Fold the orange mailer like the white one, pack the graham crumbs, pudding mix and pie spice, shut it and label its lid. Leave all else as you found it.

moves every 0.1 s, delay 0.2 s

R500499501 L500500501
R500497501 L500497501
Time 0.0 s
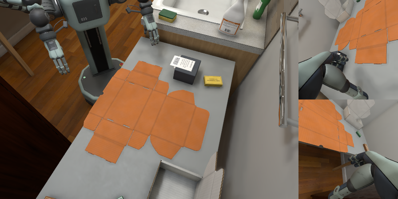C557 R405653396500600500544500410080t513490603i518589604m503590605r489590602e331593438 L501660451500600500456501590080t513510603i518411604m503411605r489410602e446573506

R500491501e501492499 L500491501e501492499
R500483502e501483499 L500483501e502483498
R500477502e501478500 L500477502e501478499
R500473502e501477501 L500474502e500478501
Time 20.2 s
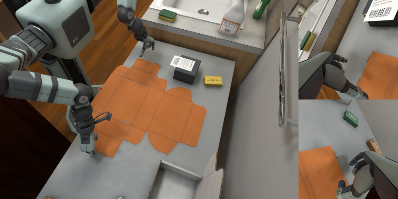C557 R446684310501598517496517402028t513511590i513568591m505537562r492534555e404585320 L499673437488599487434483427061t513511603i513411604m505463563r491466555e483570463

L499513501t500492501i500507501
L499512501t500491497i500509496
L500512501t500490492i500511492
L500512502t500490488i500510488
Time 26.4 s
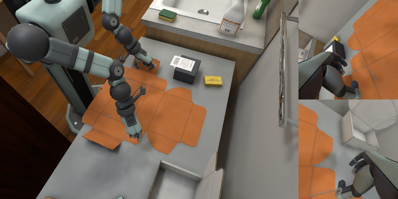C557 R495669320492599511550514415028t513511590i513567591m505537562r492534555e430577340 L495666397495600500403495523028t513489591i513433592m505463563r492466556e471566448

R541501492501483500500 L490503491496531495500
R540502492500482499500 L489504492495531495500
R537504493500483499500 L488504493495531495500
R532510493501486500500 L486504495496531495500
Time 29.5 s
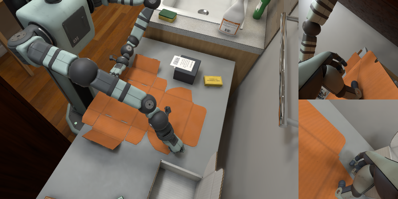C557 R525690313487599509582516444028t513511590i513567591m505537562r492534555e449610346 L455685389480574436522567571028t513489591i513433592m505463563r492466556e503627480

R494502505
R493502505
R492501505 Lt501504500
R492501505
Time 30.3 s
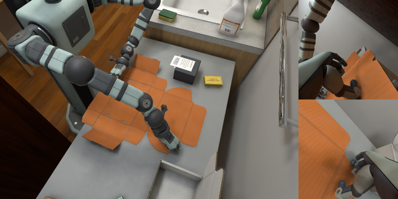C557 R522691317488599508582514444032t513511590i512574592m505537562r492534555e447603343 L455685390480575437522566572026t513487591i513433592m505463563r492466556e503626480

R492476506498500498500i502488499
R491477507498500497500i502486498 Lt500505499
R490478508498499497500i502485498e487481494 Lt500505499
R488479509499499498500i503483497 Lt500505499
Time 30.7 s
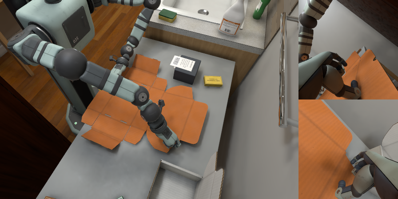C557 R520681317492600505582509443032t513511590i512576592m505537562r492534555e442593342 L455685389480575437522566572028t513488591i513433592m505463563r492466556e503626480

R487479509499499498500i503482496 Lt500505499
R486481510498499498500i503481496
R487484511499499498500i503481496 Lt499504498
R495497506501499500500i503481495 Lt498504498
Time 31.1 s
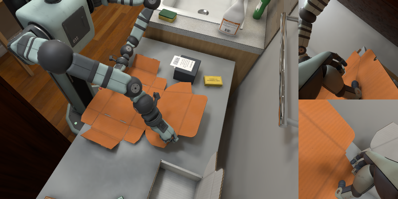C557 R516671319498600501582502443031t513511590i512574592m505537562r492534555e435584340 L454685389480575437522566572029t514490591i513433592m505463563r492466556e503626480

R505511501502499503500 Lt497503498
R510518498502499504500
R511518497502499504500 Lt497502498
R512516495502499503500i501493499
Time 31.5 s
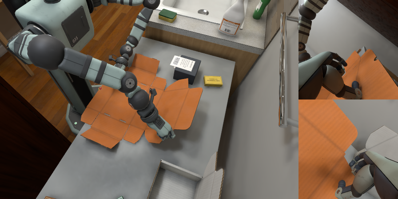C557 R516670319498600501582502443026t513511590i514563589m505537562r492534555e437586341 L454685390480575437522566572030t514491591i513433592m505463563r492466556e503626480

R514514493502499503500i501495500 Lt497502498
R514513490502500503500i499505502 Lt497502498
R513515491502500503500i498510503 Lt497502498
R509518494503500504500i498510502
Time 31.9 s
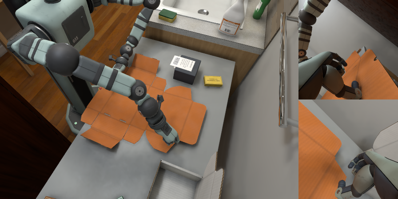C557 R522677316493600504582508443022t513511590i515556589m505537562r492534555e444596343 L454685390480575437521566572029t514490591i513433592m505463563r492466556e503626480

R505521497504500505500
R503523500504500506500 Lt496502498
R502523501504500506500
R501514501
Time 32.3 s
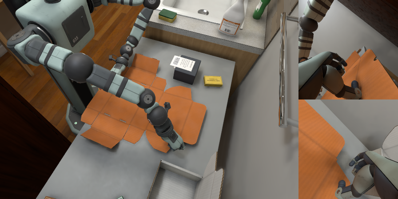C557 R525685314486599510581517444028t513511590i513567591m505537562r492534555e450609347 L454685390480575437521566572029t514489591i513433592m505463563r492466556e503626480

R500504500501500501500
hold
hold
hold
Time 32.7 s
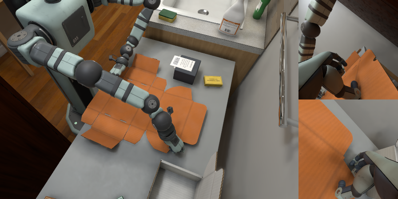C557 R525690314481597513580523445028t513511590i513567591m505537562r492534555e452616349 L454685390480575437521566572028t512489590i513433592m505463563r492466556e503626480

hold
hold
R499500499 Lt498503498
hold
Lt499503498
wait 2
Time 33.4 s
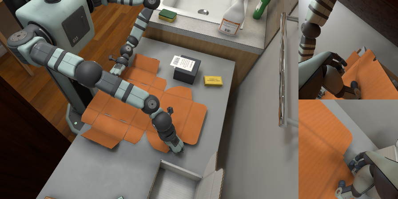C557 R526690314481597513580523445028t513511590i513567591m505537562r492534555e452616349 L454685390480575437521566572028t513489590i513433592m505463563r492466556e503626480

R494501502
R489501505
R487500506
R488500506
R488500505
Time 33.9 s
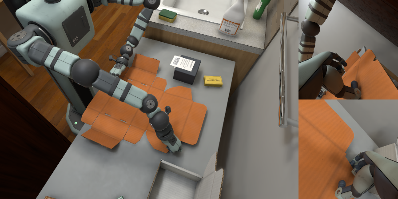C557 R521690316482597513580522445028t513511590i513567591m505537562r492534555e449609346 L454685390480575437522566572028t513489590i513433592m505463563r492466556e503626480

R488498506
R493482506499499499500
R498465506499496498500
R496458506498492496500
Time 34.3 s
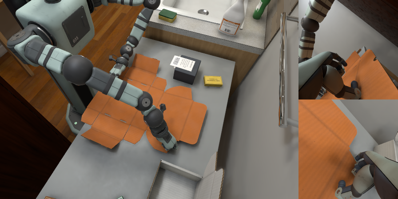C557 R518685318483598511581521445029t513511590i513570591m505536562r492534555e446601343 L454685390480575437521566572028t513489590i513433592m505463563r492466556e503626480

R491459505497489495500e478468489
R487462504498486495500i501497500e473470487
R483465505498484495500e471471488
R480468506498483495500i501496499
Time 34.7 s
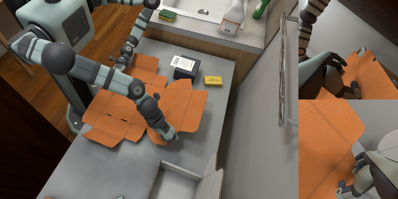C557 R514668320488599505591513461029t513511590i513570592m505536562r492534555e436586339 L454685390480575437522566572028t512489590i513433592m505463563r492466556e503626480

R479471507499483495500i501495499
R477474507499482495500i501493499m499501501 Lt500503498
R476477508499482495500
R475479509500482495500i501490498
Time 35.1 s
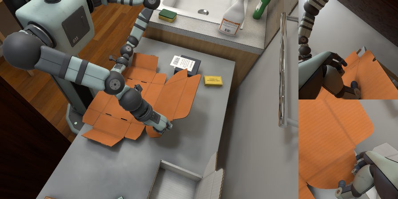C557 R506656322495600500598505482030t513511590i513573592m505536561r492534555e421576334 L454685390480575437522566572028t512489590i513433592m505463563r492466556e503626480

R474482509501482496500i501488497
R473484510501481496500i502487497
R473487510501481496500i502485497m500503504
R472489510501481497500i503483496m500504505
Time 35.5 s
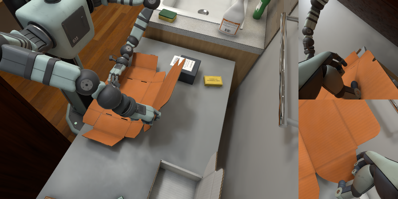C557 R495647325504600500600496509031t513511590i512575592m505534560r492534555e404572329 L454685390480575437522566572029t513489590i513433592m505463563r492466556e503626480

R472491510501481497500i503482495
R473496510502481497500i503480495m500505506 Lt500502498
R472501510502481498500i504478494
R472505510502481498500i504477493m500506506e479512491
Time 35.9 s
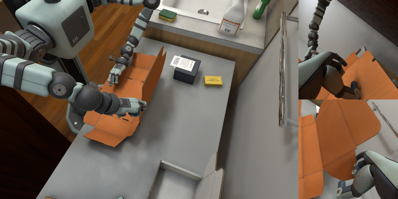C557 R482643329511599504592488538031t513511590i512576592m505534559r492534555e390573325 L454685390481575437522566572028t512489590i513433592m505463563r492466556e503626480

R472507509502481498500i504476493 Lt501502499
R472509508502482498500i504475492m500507507
R471512509502482499500i505474491
R470519509502481501500i505473490m500508508
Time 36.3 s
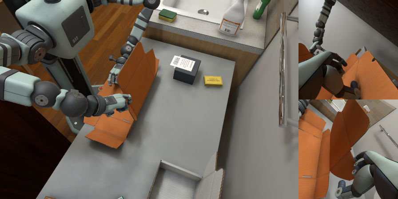C557 R471645334516598510577482561031t513511590i512576592m504534559r492534555e380578322 L454685390481575437522566572028t512489590i513433592m505463563r492466556e503626480

R469524509502481502500i505472490
R472528507501482502500i505471490 Lt502503499
R476525507500481501500i502491495m501500500
R479526507500481501500i500499499m501497498
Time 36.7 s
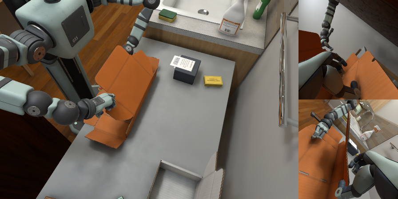C557 R459653338513598515559480578022t513511590i516550583m505541566r491534555e377581320 L455685390480575437522566572028t513489590i513433592m505463563r492466556e503626480

R482528507501483501500i499504502m500497497
R484532507501485500500i498507504m500497497
R485533506501487500500i498510505m500499499
R491522504500492500500i498511505m500499499
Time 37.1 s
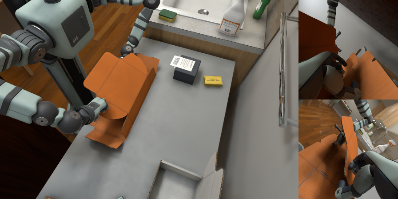C557 R451666341508598519537480591021t513511590i516551584m505538564r491534555e384582319 L455685390481575437522566572028t513489590i513433592m505463563r492466556e503626480

Ri498511505
Ri498511504
Ri497511505
R500500501i498511504
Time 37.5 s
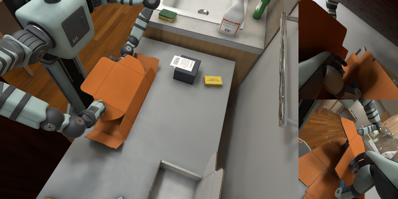C557 R449671342507598520530479593026t513511590i514563589m505537563r491534555e388583318 L454685390481575437522566572029t513489590i513433592m505463563r492466556e503626480

Ri498510503
Ri498508502
hold
hold
